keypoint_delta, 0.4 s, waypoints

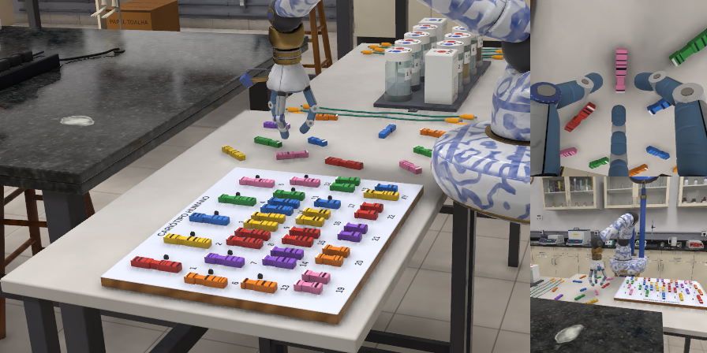R 22 585 1830, -1 100 3, 39 -2 92, 41, tips 0 -28 147, 24 14 147, -25 14 147. Base. Camera 1506, -2 35 93, 100 5 0

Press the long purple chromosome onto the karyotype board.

R487501622474499528522501476t500500500i500500500m500500500 B500500500
